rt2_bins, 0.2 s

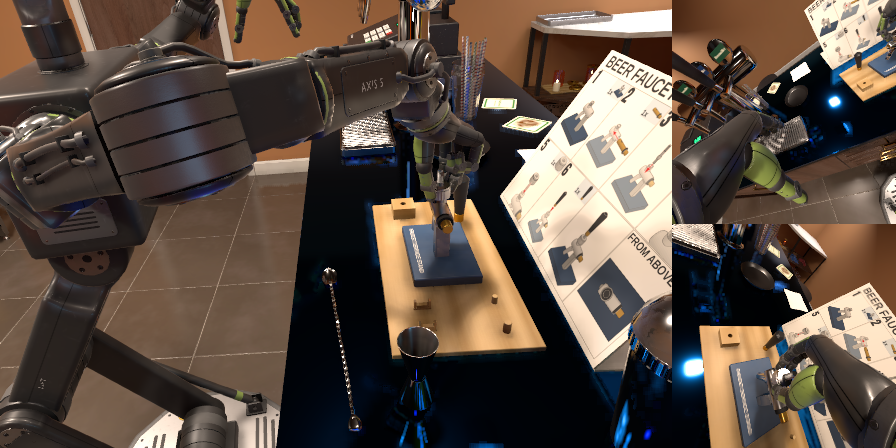R 544 -157 1075, 0 -1 -100, 79 61 0, 21, tips 15 28 124, 23 63 125, 6 65 125, -9 40 60, -21 39 55. L 321 261 1250, 0 0 -100, -100 0 0, 96, tips 15 12 123, 21 -106 124, 4 -106 125, -13 -107 122, -28 -104 102. Base. Camera 329 -750 1406, 8 85 -53, 99 -14 -8

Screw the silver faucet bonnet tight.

0 128 127 128 128 128 73 238 128 128 128 128 128 128 128 128 128 128 128 127 128 128 127 128 128 128 128 128 128 0 128 128 128 128 128 128 128 128 128 128 128 128 128 128 128 128 128 128
